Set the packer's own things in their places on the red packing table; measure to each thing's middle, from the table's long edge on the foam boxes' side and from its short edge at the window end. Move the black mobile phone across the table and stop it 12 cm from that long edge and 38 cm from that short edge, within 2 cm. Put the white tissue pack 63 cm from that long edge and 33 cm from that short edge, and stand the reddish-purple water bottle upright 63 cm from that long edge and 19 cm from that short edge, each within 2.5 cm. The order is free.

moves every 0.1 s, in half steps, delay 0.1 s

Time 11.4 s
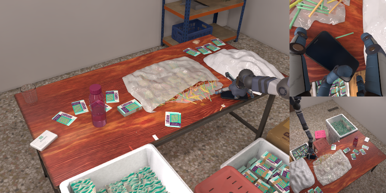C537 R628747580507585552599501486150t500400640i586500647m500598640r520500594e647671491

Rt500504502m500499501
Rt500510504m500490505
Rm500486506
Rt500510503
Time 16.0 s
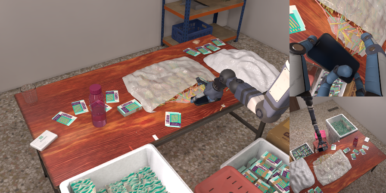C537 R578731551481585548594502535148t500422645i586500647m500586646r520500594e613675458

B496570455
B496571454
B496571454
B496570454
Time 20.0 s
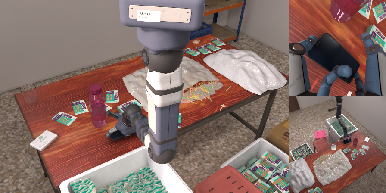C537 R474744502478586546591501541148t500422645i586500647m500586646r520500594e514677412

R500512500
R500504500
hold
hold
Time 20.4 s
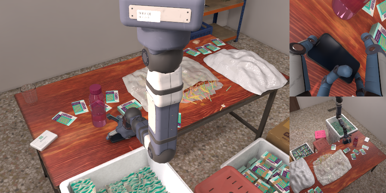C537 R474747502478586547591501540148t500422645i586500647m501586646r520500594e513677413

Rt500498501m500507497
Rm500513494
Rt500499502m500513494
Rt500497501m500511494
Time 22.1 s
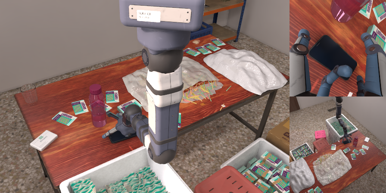C537 R473743502478586546591502540150t500403642i586500647m500598640r520500594e514677412

R500400500500500498500
R500396502
R496394502498498498500
R494394504
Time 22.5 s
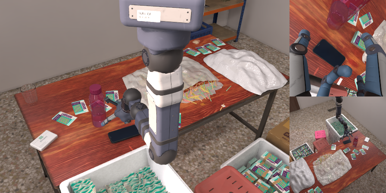C537 R474720501479586547591500540150t500405642i586500647m500598641r520500594e514677412

R488396508498498498500
R478400514498496498500
R456414524496492500500
R440430532496488500500
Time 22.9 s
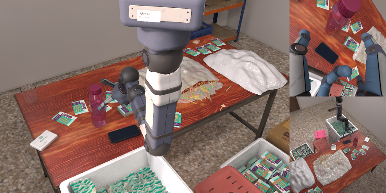C537 R471697503479587546591500542150t500405642i586500647m500598641r520500594e509677423

R430454539498488498500
R430476539498488498500
R438492532498490500500
R450498526500492502500
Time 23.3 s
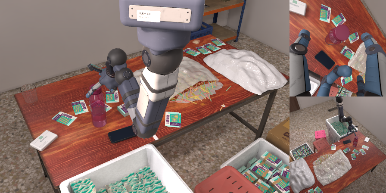C537 R457686511476588542587500550150t500405642i586500647m500598641r520500594e499674440

R472500512
hold
R500500500
hold
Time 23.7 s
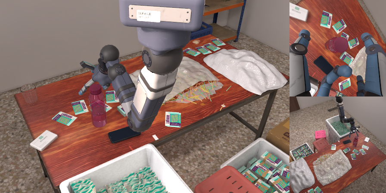C537 R450686514474588541585500553150t500405642i586500647m500598641r520500594e495672444

Rr500500501
Rt500501501i505500498m500498501r496500517
Rt500504502i514500493m500494503r453500553
Rt500507503i523500487m500490505r404500552
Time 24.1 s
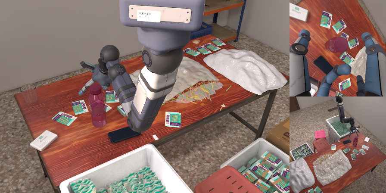C537 R450686514474587541585500553150t500405643i587500646m500598641r520500598e495672444

Rt500507503m500490505r374500514
Ri513500491
Ri509500493
hold
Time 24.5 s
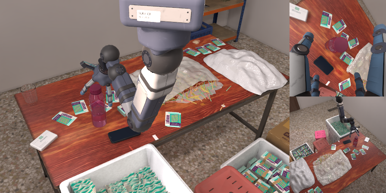C537 R450686514474587541585500553150t500413646i610500633m500587646r396500638e495672444

Rt500501500r493500494
R498504502t500504500m500497500
R488520512t500507500m500494500
R476536524498498498500t500509500m500492500
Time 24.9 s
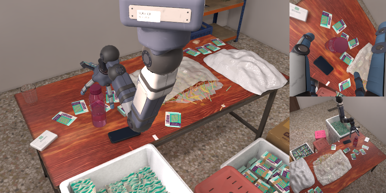C537 R450687515474587541585500553150t500416646i615500629m500585647r386500629e495672444

R472544528t500510500m500491500
R472544528t500510500m500490500
R478536522500498500500t500508500m500489500
R482526518t500506500m500489500
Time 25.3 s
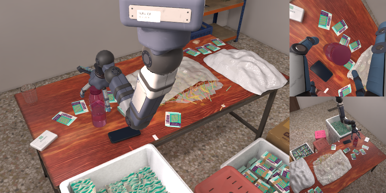C537 R444696521475588540584500554128t500429647i615500629m500573647r385500629e493671446

R490514508t500505500m500489500
R498504502500500500500t500505500m500489500
Rt500506500m500489500
Rt500508500m500489500
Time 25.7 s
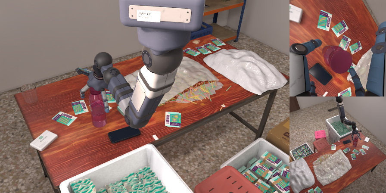C537 R442699522474588539584500555108t500436647i615500629m500559647r385500629e492670447

Rt500508500m500495500
Rt500508500m500495500
Rt500507500m500496500
Rt500507500
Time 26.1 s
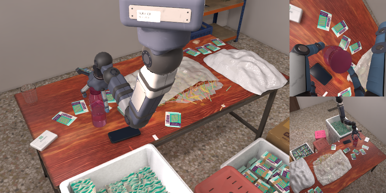C537 R442699523474588539584500555090t500446647i615500629m500551647r385500629e492670447

hold
Rt500502500m500496500
Rm500499500
Rt500504500m500496500
Rt500505500m500495500
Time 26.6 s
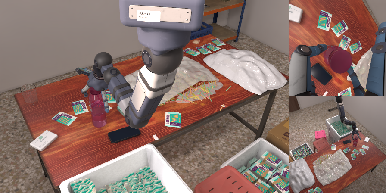C537 R442699522474588539584500555081t500451647i615500629m500547647r385500629e493670447

Rt500505500m500495500
Rt500505500m500495500
Rt500505500m500494500
Rt500505500m500494500
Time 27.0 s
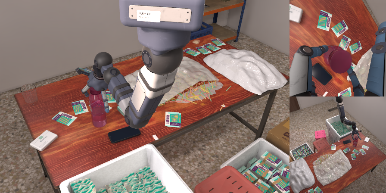C537 R442699522474588539584500555070t500457647i615500629m500542647r385500629e493670447

Rt500505500m500494500
Rt500505500m500494500
Rt500505500m500494500
Rt500505500m500494500
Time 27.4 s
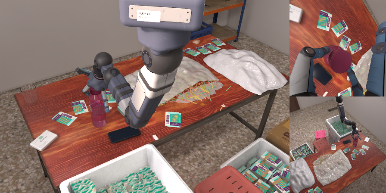C537 R442699523474588539584500555056t500463647i615500629m500535647r385500629e493670447

Rt500505500m500494500
Rt500505500m500499500
Rt500504498m500493497r501500501
Rt500513494i497500502m500479491r505500504
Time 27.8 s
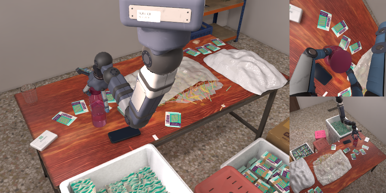C537 R442699523474588539584500555048t500468647i615500629m500531647r385500629e493670447

Rt500521491i494500505m500468484r506500505
R500496500t500523490i494500505m500466482r506500505
R500486500i494500505r506500505
R498474500t500522490i494500505r506500505
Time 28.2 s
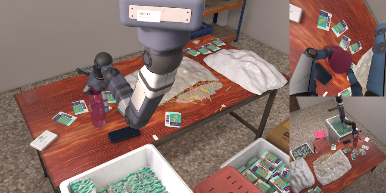C537 R442699522475588539584500555044t500470646i610500633m500529646r391500633e493670447

R498464502i493500505m501466482r507500505
R498462500i493500505r507500504
R500462500m502466482r506500504
R500470500i496500502r506500504
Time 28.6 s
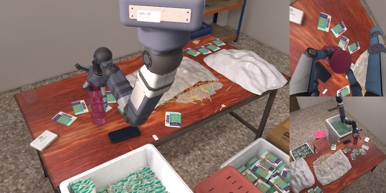C537 R442693522474588539584500555043t500470646i602500639m499529646r399500639e491669449

R500484502i498500501r506500503
Ri498500501r503500501
R500498500i496500502r501500500
Rm503466482r503500501
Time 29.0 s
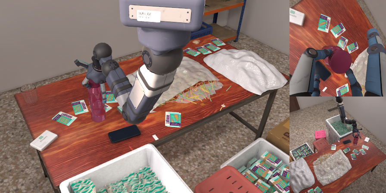C537 R442689522474588539584500555043t500470646i599500641m499529646r406500643e490669450

B501500501
Ri497500502r505500502 B505499504
B512499509
B520499515
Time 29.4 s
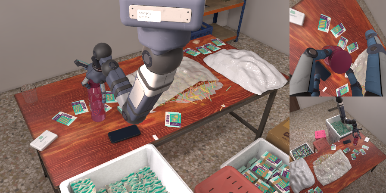C537 R442689523474588539584500555043t500470646i595500643m500529646r409500644e490669451

Ri500500499m501466482 B527498521
B534498526
B540498531
Ri497500501 B546498535
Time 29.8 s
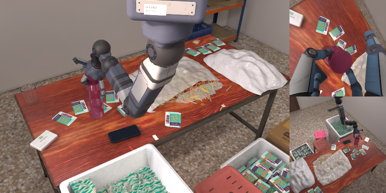C537 R439689529472588538580500560043t500470646i593500644m500529646r410500645e491669461

B551498539
B556498543
B560497546
B564497549
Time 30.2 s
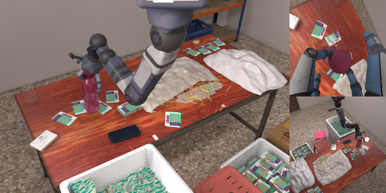C537 R430689542468588534572500569043t500470646i590500645m500529646r410500645e490669480

B567498551
B569498553
B570498554
B570498554
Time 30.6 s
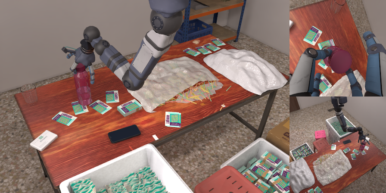C537 R417689557463588529561500579043t500470646i590500645m500529646r410500645e487669505

B570498554
B570498553
B568498552
B565498551
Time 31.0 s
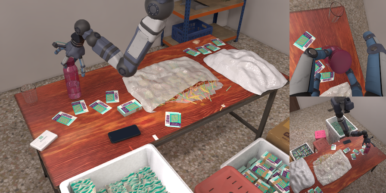C537 R401689570459588522547500588043t500470646i590500645m500529646r410500645e478669530

B562498548
B559498545
B554498542
Rm503466482 B549498538
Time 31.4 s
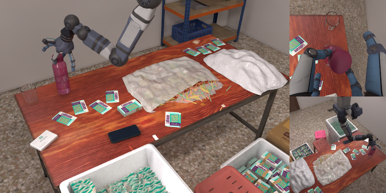C537 R385689580456588516533500594043t500470646i590500645m500529646r410500645e467669552

B544498533
B538498529
B531498524
B524498519
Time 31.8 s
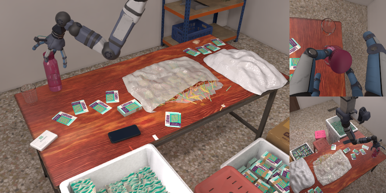C537 R372689585454588511523500597044t500470646i590500645m501529646r410500645e457669566

B517499513
Rm500466482 B510499508
hold
hold
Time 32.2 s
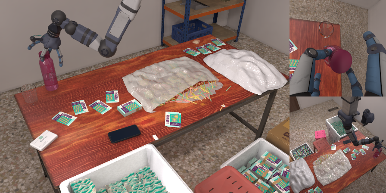C537 R367689586454588509518500598044t500470646i590500645m502529646r410500645e452669571

hold
hold
R500508498
R498520494500498500500
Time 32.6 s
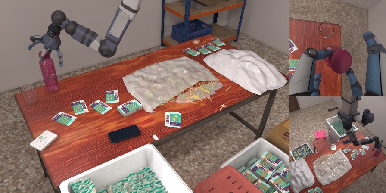C537 R367689586454588509518500598043t500470646i590500645m501529646r410500645e453669571

R500526494
R500526496
R500524498
R498520498
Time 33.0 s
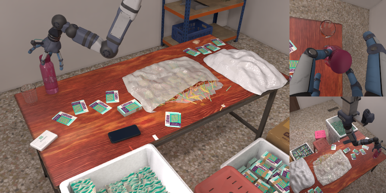C537 R367695585454588508517500598043t500470646i590500645m501529646r410500645e455670570

R498518500
R500512500
R500504500
hold
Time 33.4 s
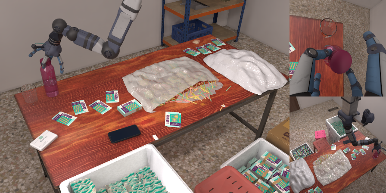C537 R367699585454588508517500598043t500470646i590500645m501529646r410500645e456670570

hold
R500502500t500517493m500474488
Rt500506498m500491497
Rt500499500m500500501
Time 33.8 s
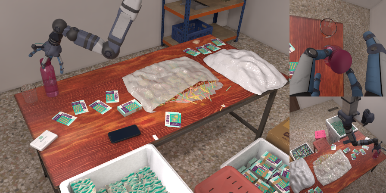C537 R367699585454588508517500598044t500470646i590500645m501529646r410500645e457670570

Rm500501500
hold
Rt500500499m500501499
Rt500498500m500503500
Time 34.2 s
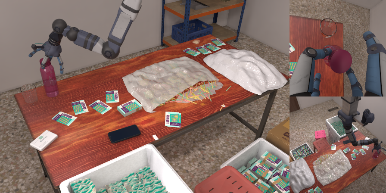C537 R367699585454588508517500598048t500468646i590500645m501531647r410500645e457670570

Rt500493500i508500496m499508500r492500496
Rt500488500i514500492m499511500r486500492
Rt500487500i514500492m499512500r486500492
Rt500493500i513500492r487500492
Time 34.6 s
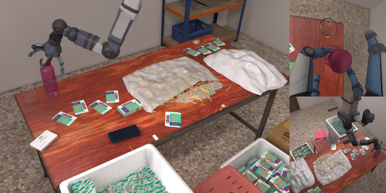C537 R367699585454588508517500598062t500460646i597500642m501538647r404500642e457670570

Rt500499501i510500493m500504500r490500494
R500496500i509500493r492500494
R500478500t500501500r494500495
R500456498
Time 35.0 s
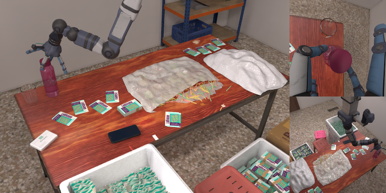C537 R367699585454588508517500598075t500454647i611500632m500545647r390500633e457670570

R502438488500498502500
R506434474500494502500i501500499
R510458444500486500500
R513488418500480500500
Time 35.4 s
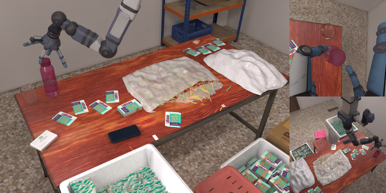C537 R368687582453588507515500599075t500455646i614500630m500545647r386500630e453669570

R517504412500480500500
R513504426500482500500
R506502458500488500500
R502500486
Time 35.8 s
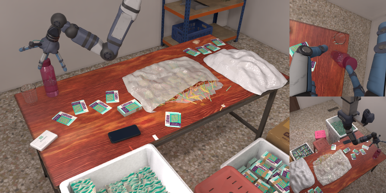C537 R370686565452588501501499600075t500455646i614500629m500545647r386500630e455670565

hold
hold
Rt500487500i499500501m500512500r501500500
Rt500481500i488500509m500514501r511500509
